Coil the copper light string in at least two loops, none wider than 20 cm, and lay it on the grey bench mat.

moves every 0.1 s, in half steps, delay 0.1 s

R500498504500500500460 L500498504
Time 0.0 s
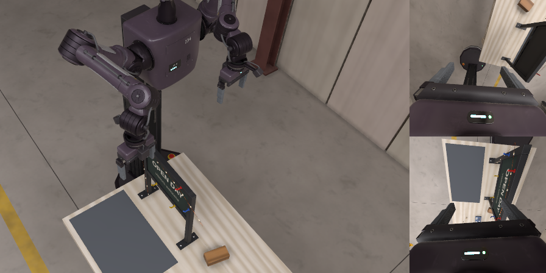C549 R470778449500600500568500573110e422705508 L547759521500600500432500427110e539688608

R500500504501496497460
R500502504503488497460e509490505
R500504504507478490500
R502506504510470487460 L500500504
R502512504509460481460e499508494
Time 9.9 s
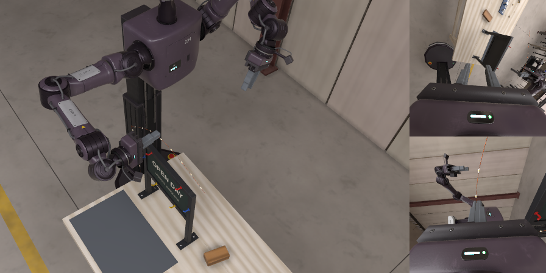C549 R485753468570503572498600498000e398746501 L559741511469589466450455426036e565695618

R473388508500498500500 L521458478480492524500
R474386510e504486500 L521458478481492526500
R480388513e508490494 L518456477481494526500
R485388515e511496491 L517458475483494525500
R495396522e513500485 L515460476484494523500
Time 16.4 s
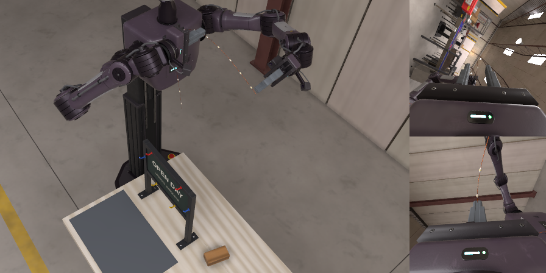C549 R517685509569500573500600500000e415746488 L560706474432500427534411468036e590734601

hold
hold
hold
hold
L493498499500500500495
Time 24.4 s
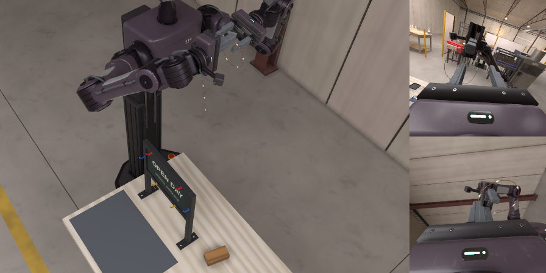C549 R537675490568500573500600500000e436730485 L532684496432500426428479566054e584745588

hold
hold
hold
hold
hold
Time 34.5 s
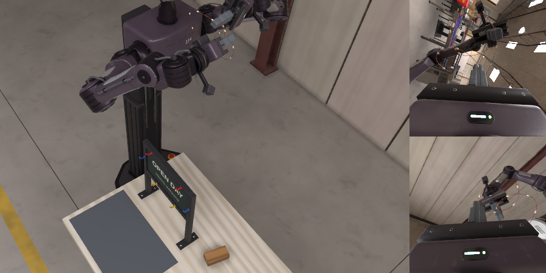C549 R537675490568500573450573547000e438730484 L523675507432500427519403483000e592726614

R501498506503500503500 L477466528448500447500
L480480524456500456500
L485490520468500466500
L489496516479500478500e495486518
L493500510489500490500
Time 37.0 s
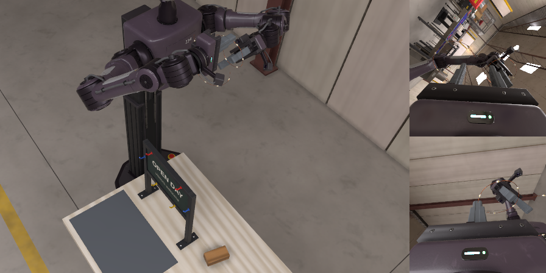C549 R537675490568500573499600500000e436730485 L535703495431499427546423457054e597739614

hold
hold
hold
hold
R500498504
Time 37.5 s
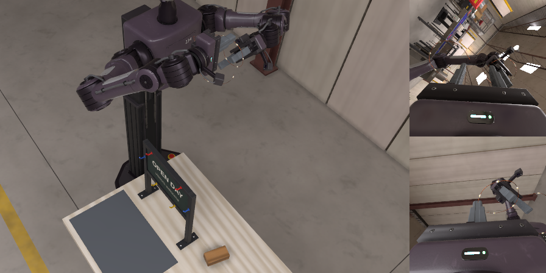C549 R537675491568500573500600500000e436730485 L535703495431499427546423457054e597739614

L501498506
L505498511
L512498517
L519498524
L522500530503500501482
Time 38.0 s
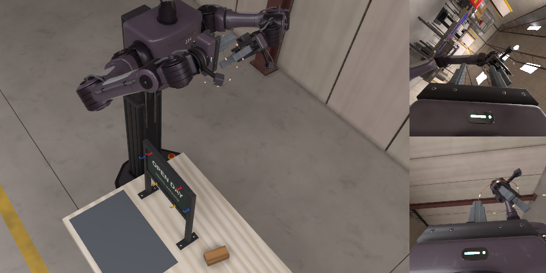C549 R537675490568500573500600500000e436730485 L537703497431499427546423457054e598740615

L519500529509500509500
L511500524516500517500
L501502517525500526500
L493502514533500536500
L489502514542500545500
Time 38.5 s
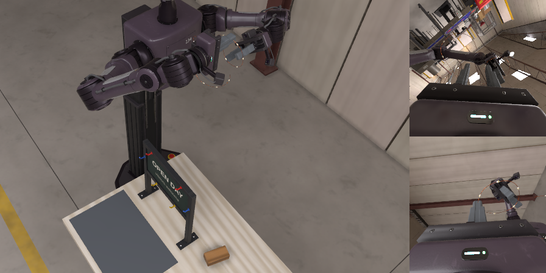C549 R537675491568500573500600500000e436730485 L540703503431500427558439446036e599743620

L485502515550500554500
L484504518562500565500
L483504521567500573500
L483504521568500575500
L483506521570500574500
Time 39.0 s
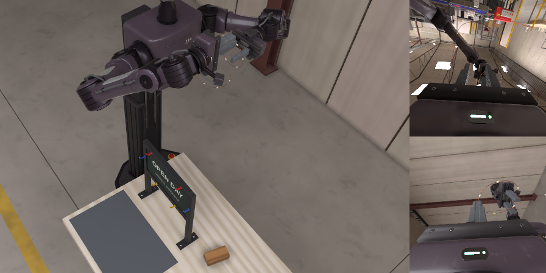C549 R537675490568500573500600500000e436730485 L536705506432499427572516433036e600750617

L483506521570500574500
L480504520570500574500
L480504520570502574500
L482504519570500574500
L479506516571500576500e493524479
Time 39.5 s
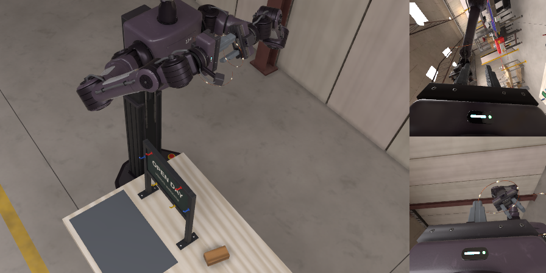C549 R537675490568500573500600500000e436730485 L531706511432500427530591472036e599758613

L475504513569500577500
L474504511568500575500
L474506510570500574500
L472506510570500574500
L474504511567500571500
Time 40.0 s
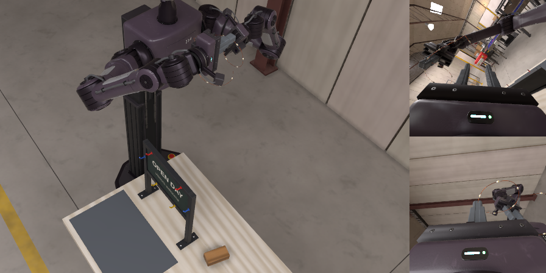C549 R537675490568500573500600500000e436730485 L524708513432500427461584536036e596765606

L479504512562500565500
L481502511553500555500
L485502511543500547500
L490502511534500537500
L493502510525500526500
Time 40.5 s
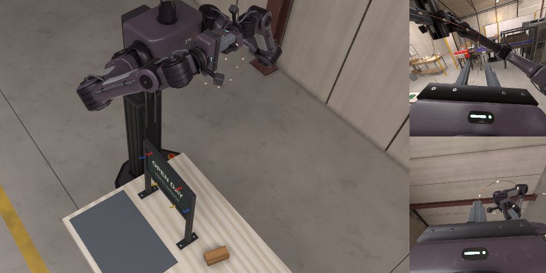C549 R537675490568500573500600500000e436730485 L519709515432500426429526566036e592770599

L494498507514500518500
L498498505506500508500
hold
hold
hold
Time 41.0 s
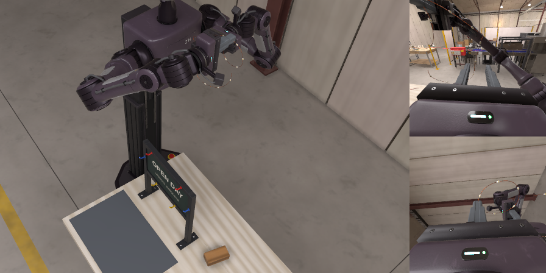C549 R537675490568500573500600500000e436730485 L518709515432500426427511567036e591771598

hold
hold
hold
hold
hold
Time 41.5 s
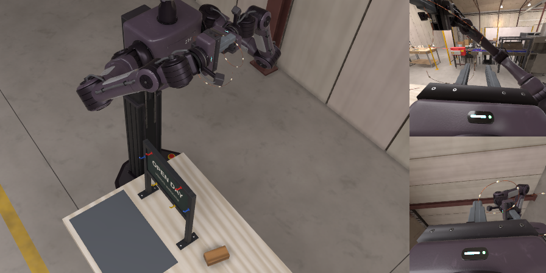C549 R537675490568500573500600500000e436730485 L518710515432500427427511567036e591771598

hold
hold
hold
hold
hold
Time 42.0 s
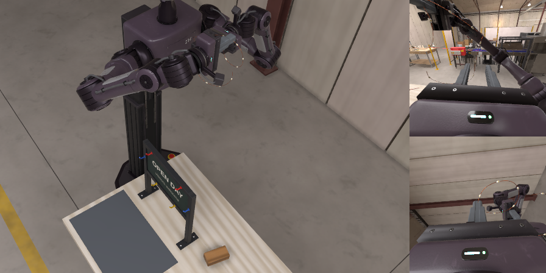C549 R537675490568500573500600500000e436730485 L518710515432500426427511567036e591771598

L495502494499500498494
L490504483497502497500
L482504473495502494500
L476504467494500492500
L476502471493500494500
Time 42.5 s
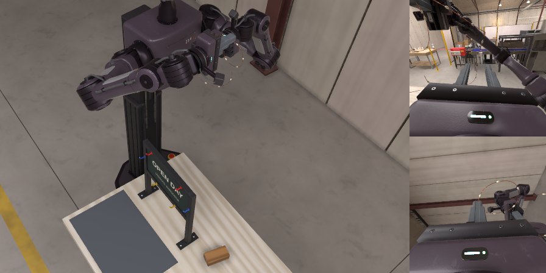C549 R537675490568500573500600500000e436730485 L515711510431501427428516568032e590771595

L481500482494500496500
L491500495
hold
L501498506500500500500
L500498504500500500470
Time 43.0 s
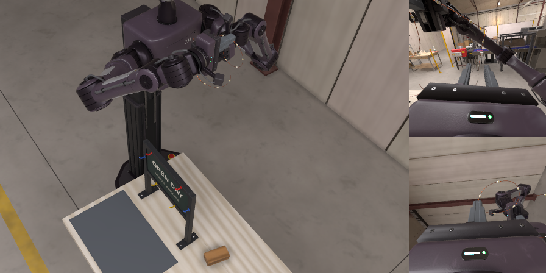C549 R537675491568500573500600500000e436730485 L512711506432500427429520567030e588770592

hold
hold
L500498504
hold
hold
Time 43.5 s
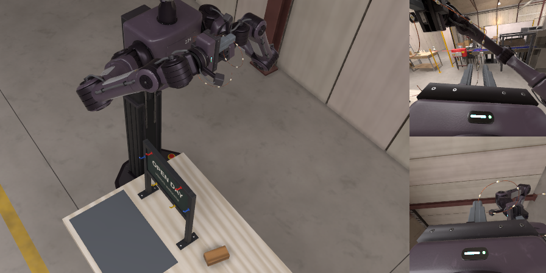C549 R537675490568500573500600500000e436730485 L512711505432500427429520567016e588769592

hold
hold
hold
hold
hold
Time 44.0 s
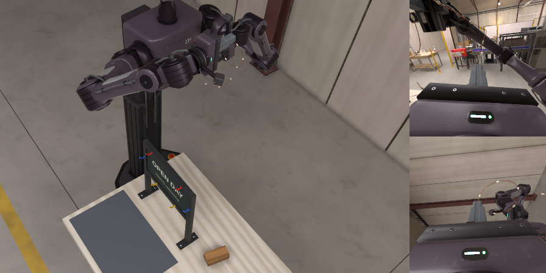C549 R537675490568500573500600500000e436730485 L512711506432500427429520567000e588769592

hold
hold
L500498504499500498500
L504494500492500488500
L510490493487498475500
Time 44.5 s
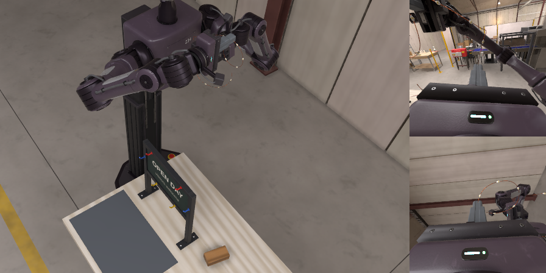C549 R537675490568500573500600500000e436730485 L512711505432501427429521567000e588769592

R500500504501500502500 L517486488481492456500
L521484484471488441500
R499498507501500502500 L522478486456492434500
R499498507503500503500 L521478488444498433500
R500498504504500505500 L520478491438500434500
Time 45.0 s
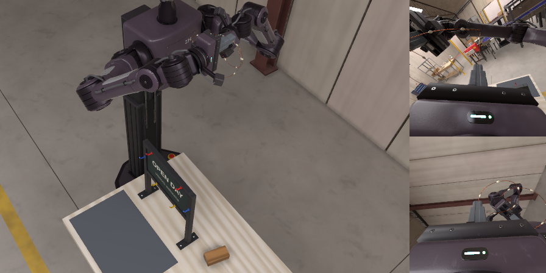C549 R537675491568500573499600501000e436730485 L517706501439510421449571548000e590755594

R502498504504500505500 L518478496436500434500
R501498506504500505500 L519478504438496434500
R501498506505500506500 L518474512438494434500
R498498505506500508500 L519472513436492434500
R498498505508500508500 L519470513436492434500e516494537
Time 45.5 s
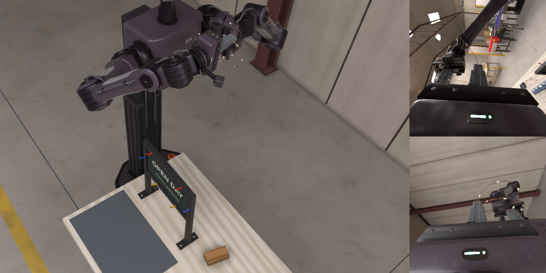C549 R537675490568500573493600506000e436730485 L523700500445498417507600493000e595751602

R500498504508500508500 L520468511437492436500e512492532
R500500504508500508500 L520466506435494437500
R500498504508500508500 L520464500435498437500
R499500503509500509500 L517462495436500434500
R499500503507500510500 L517462490438500434500
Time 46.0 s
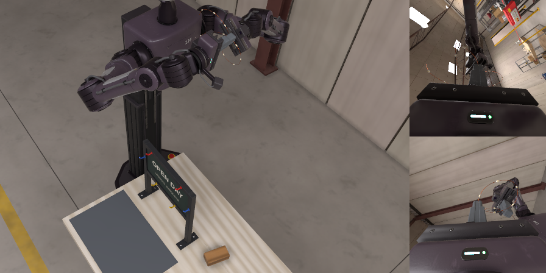C549 R537675491568500573485598514000e436731485 L528691500442481420560556443000e598749610

R500498504506500508500 L518462487438500434500
R499498507508500508500 L519462485436500434500
R499498507508500508500 L523464483438500434500
R500498504505500506500 L523468483439498431500
R500498504505500506500 L521470484440496430500
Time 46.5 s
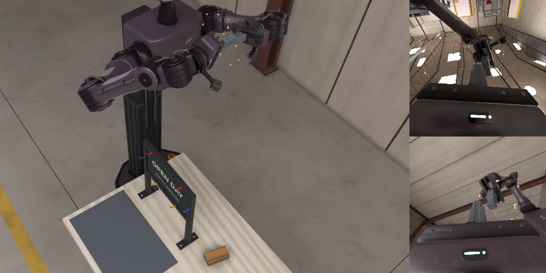C549 R537675490568500573478595521000e437730485 L534681495429479433570472434000e595740608

R500500504505500506500 L520472487442494429500
R498500505504500505500 L517474488442494429500
R499498507503500503500 L512476492440494430500
R501498506503500503500 L508480499442492434500
L501482506446492438500
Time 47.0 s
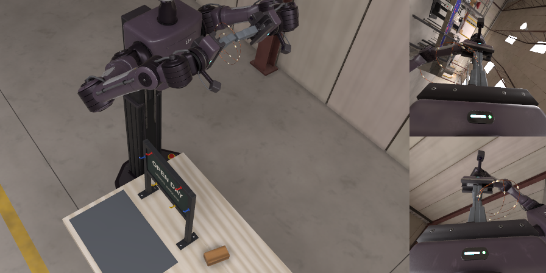C549 R537675490568500573473593525000e437731485 L539675490423494437529408473000e586722605

R500498504501500502500 L496486511452494447500
L494490511463496462500
L492494512476498476500
L495496509488500488500
L500500504499500498500
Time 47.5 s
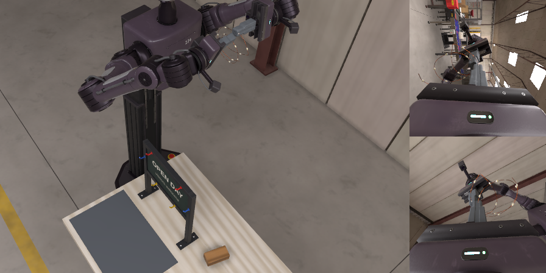C549 R537675491568500573472593526000e437730485 L537672492424501435492401508000e582714609

R500500504496500495500 L501504502507500506500
R501500506489500490500 L503506501513500514500
R501498506484500483500 L506510499521500523500
R499498507479500478500 L510514498527500532500
R500498504479500477500 L513514494530500533500
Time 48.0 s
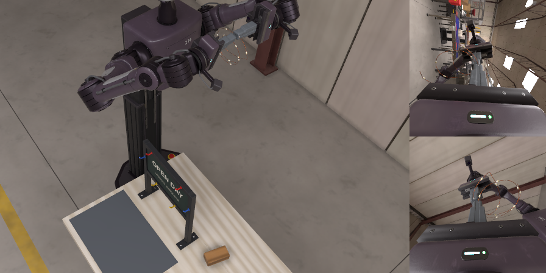C549 R537675491568500573482597517000e437730485 L538674491424500435505400495000e583715608

R500498504479500477500 L514514492529500531540
R500498504483500481500 L512510492526500528540
R498498505487500486500 L508506494521500522540
R498498505491500491500 L504502500511500510540
L500498504502500504540
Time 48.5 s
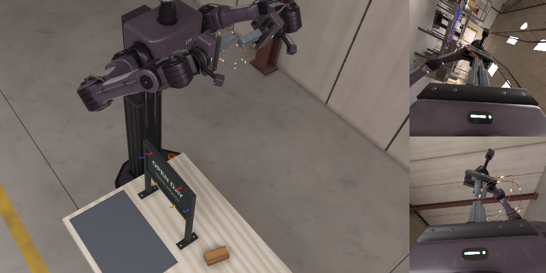C549 R537675490568500573499600501000e436730485 L542677487425496434529408472011e585721605

L501498506498500501536
hold
hold
L500498504
hold
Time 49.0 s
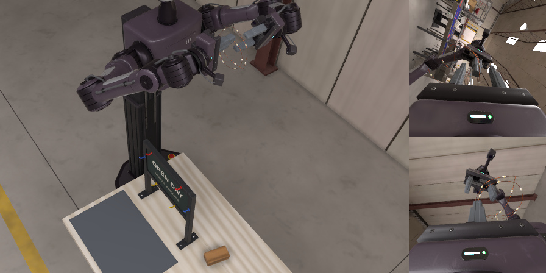C549 R537675490568500573500600500000e436730485 L542677488425495434530409472054e585721605

hold
hold
hold
hold
hold
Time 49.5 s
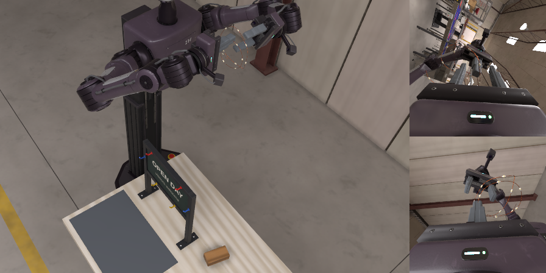C549 R537675490568500573500600500000e436730485 L542677488425496434530409472054e585721605

hold
L499500507
hold
hold
L500498504
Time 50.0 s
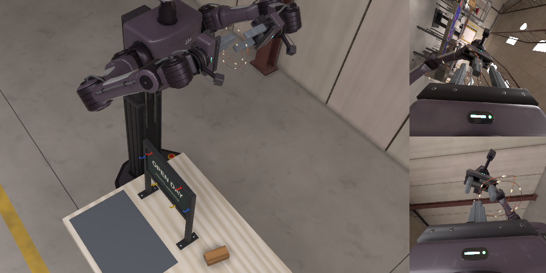C549 R537675490568500573500600500000e436730485 L542677488425495434530409473054e586721605

L500498504
hold
hold
hold
hold
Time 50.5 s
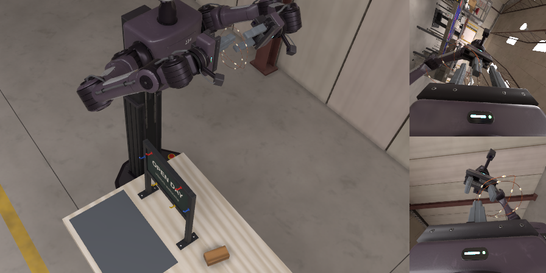C549 R537675490568500573500600500000e436730485 L542677488425496434530409472054e585721605

hold
hold
hold
hold
hold
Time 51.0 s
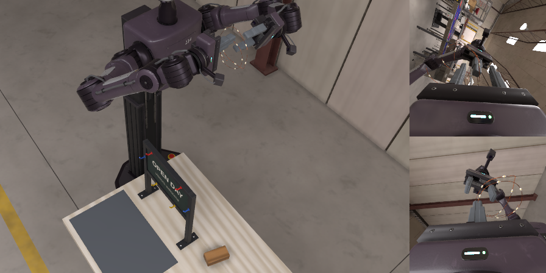C549 R537675490568500573500600500000e436730485 L542677488425495434530409472054e585721605

hold
hold
R489500496 L508500512
R479504483 L516500521
R466506469 L526500530
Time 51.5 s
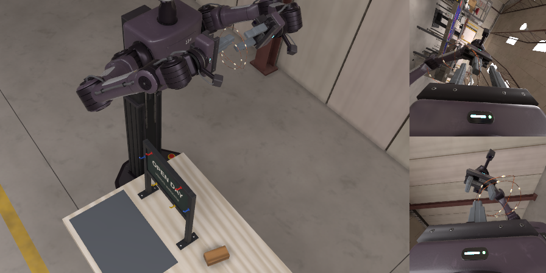C549 R535675489568500573500600500000e436730485 L543677489425495434530409473054e586721606

R458510460 L533500536
R448520453 L539500538
R443530451 L536502537
R439540451 L529502531
R438550455 L519500522
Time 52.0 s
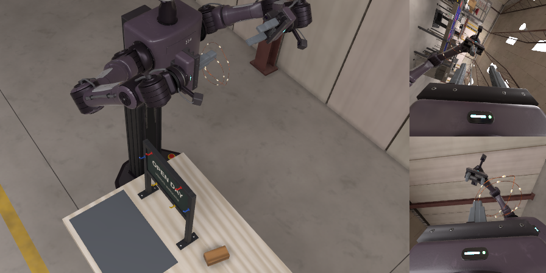C549 R522681476568500573500600500000e430734485 L553678497425495434530409473054e590723613

R438562460 L511498515
R438574464 L505500511
R436584469
R438594473 L501498506
R437604476e455528518
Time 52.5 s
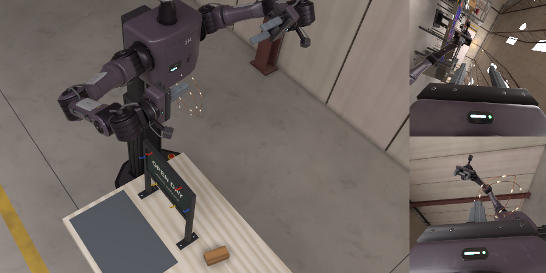C549 R504702464569499573500600501000e419744487 L555678499425496434530409472054e591724616

R436612478498498501500e457520521
R435610483495498504500e463522521
R438610484492500508500
R440608483488500512500
R439608481481498517500
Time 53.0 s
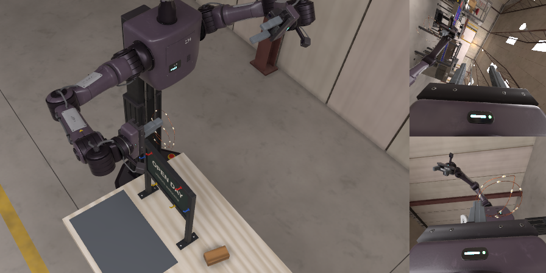C549 R487733457568505573497600497000e406753493 L555678499425495434530409473054e592724616

R442600482478498521500
R461564491483500516500
R482528499491500509500
R492512501494500505500
R497508503495498504500
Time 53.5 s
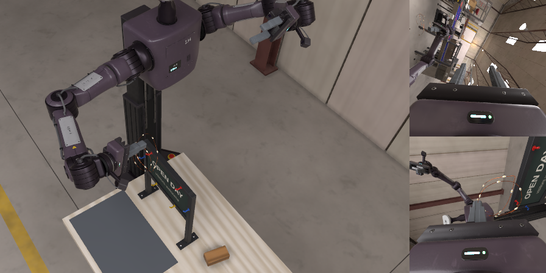C549 R476752453566523571484597484000e404756494 L555678499425496434530409472054e592724616

R497510503495498504500e504484500
R492510501495500504500e498480501
R487510499493500503500e499476503
R487512501494500505500e499474503
R490510502495500504500e498476501
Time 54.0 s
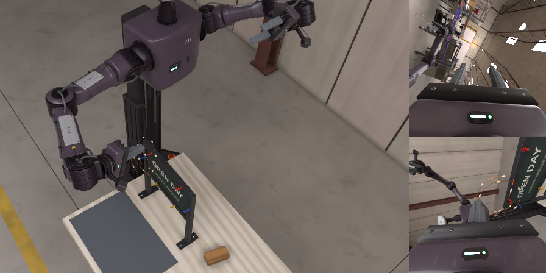C549 R474755451565529570480596479000e405753494 L555678499425496434530409472054e592724616

R491510504495500504500e498480501
R489512505495500504500e499480503
R489512505495500504500e499482503
R490510502495500504500e500484500
R491510504495500504500e504486500
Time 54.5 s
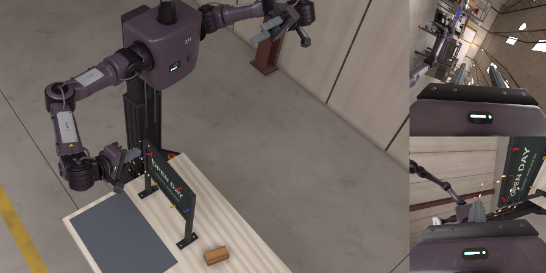C549 R472758450564534569477594475000e404748495 L555678499425495434530409473054e592724616

R491510504495500504500e502488499
R491510504495500504500e504484500
R489512505495500504500e503484501
R489510505495500504500e503486501
R491510504495500504500
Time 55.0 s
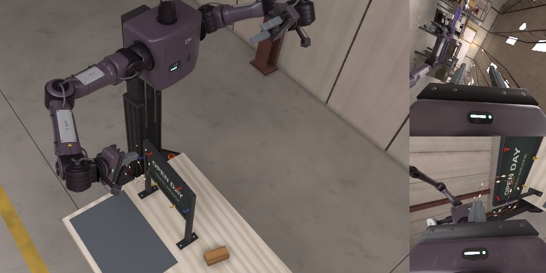C549 R469762449562539568473592471000e404745496 L555678499425495434530409472054e592724616

R491510504495500504500
R481524497489500509500e509472500
R455566483470502526500e522428505
R432602469455502542500e544402505
R424612466449500547500e572404494
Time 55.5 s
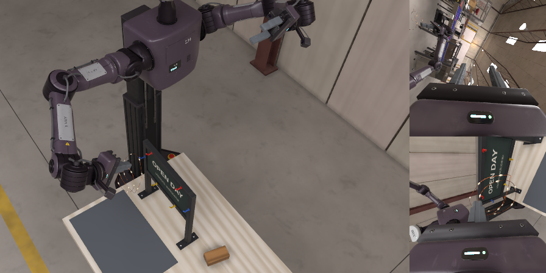C549 R462774445555559559459581457000e406737497 L555678499425496434530409472054e592724616

R428608466450500546500e610412482
R441596471457498541500e649422475
R453584477463498536500e668444480
R469562483472500526500e630476488
R480538489481500515500
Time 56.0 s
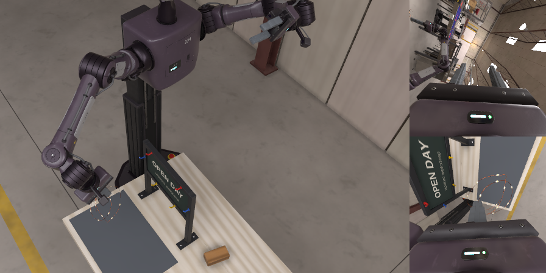C549 R445801436525593528437537432000e438714494 L555678499425495434530409472054e592724616

R484526489486502508500e527490506
R484524494488502508500e493470523
R487524499491500509500e477468528
R492522501492500508500e475478522
R495520502492500508500e487490510
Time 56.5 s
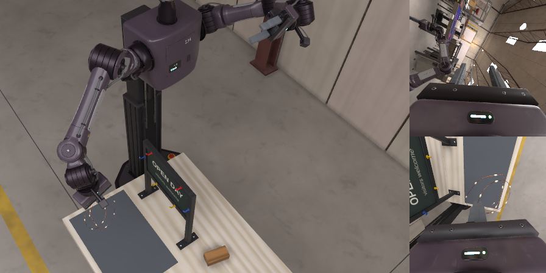C549 R441810434517597517434524429000e445708497 L554678499425496434529408472054e592724616

R494522501491500510500e504498500
R489548494487500515500e516510491
R483582490479500518500e514522478
R484600494481500515500e500534470
R489604500486500513500e484546463
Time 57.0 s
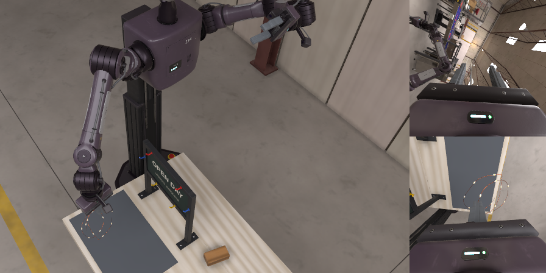C549 R438825432504600505432506427000e445708497 L555678499425495434530409472054e592724616

R499600507e471554465
R512592517496500502500e476556467
R522578525e493546475
R531562535e492534482
R538550540e492528486
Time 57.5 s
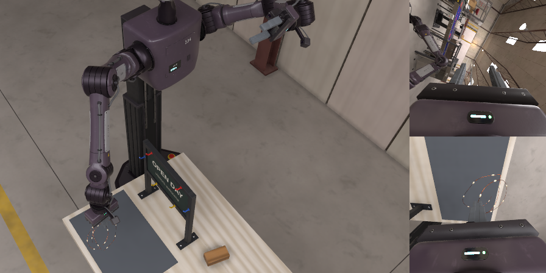C549 R440851435500600500432500426000e440721489 L555678499425496434529409472054e592724616

R539544544
R534544542
R531544536
R527544532
R523542527
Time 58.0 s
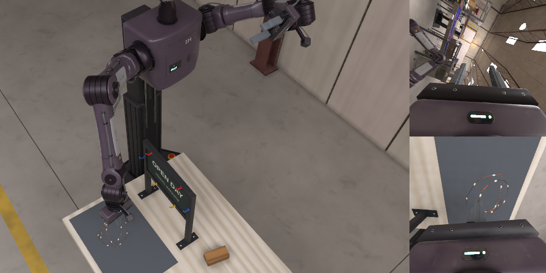C549 R450864445500600500432500427000e440727485 L555678499425495434530409473054e592724616

R517540523e496536486
R513538518e490540487
R510534513
R507528510
R506522508
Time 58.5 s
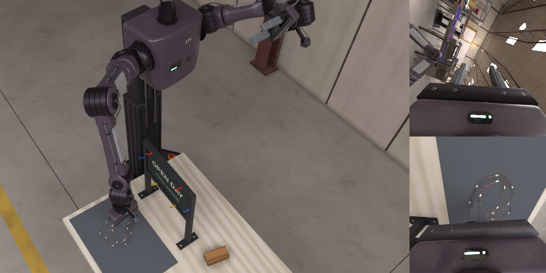C549 R454875450500600500432500427000e440736482 L555678499425496434530409472054e592724616

R505518506
R502510505
hold
hold
hold
hold
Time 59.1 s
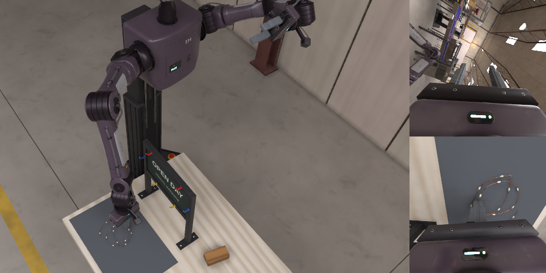C549 R455879451500600500432500427000e441740481 L555678499425495434530409473054e592724616

hold
R500496500
hold
hold
R499498503498500501522
hold
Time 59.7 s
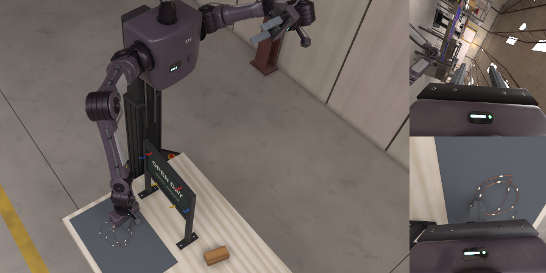C549 R455879450500600500432500427000e441739481 L555678499425495434530409472054e592724616

hold
hold
hold
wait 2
R499492503
R499488503
